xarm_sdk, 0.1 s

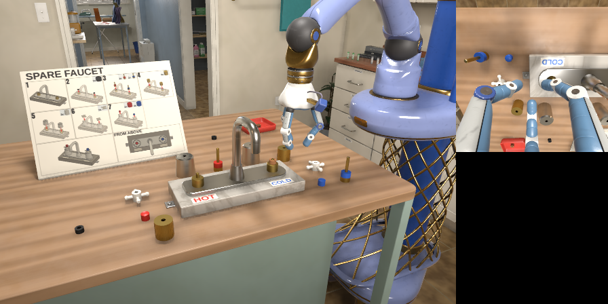R 591 206 960, 0 0 -100, 86 -51 0, 37, tips 0 -26 147, 23 13 147, -23 13 147. Base. Camera 1046 881 1290, -34 -84 -41, -93 38 -1
arm.set_servo_cartesian([591.5, 206.3, 960.4, -179.7, -0.1, 59.4])
arm.set_gripper_position(220)
arm.move_thumb(0.0, -26.4, 146.7)
arm.move_index(22.9, 13.0, 146.7)
arm.move_middle(-22.9, 12.9, 146.9)
base.move(0.0, 0.0, 0.0)

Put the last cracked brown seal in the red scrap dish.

arm.set_servo_cartesian([625.6, 195.4, 953.5, -180.1, -0.4, 59.4])
arm.set_gripper_position(222)
arm.move_thumb(0.0, -26.5, 146.7)
arm.move_index(23.4, 13.4, 146.7)
arm.move_middle(-23.1, 12.9, 146.8)
base.move(0.0, -0.1, 0.0)
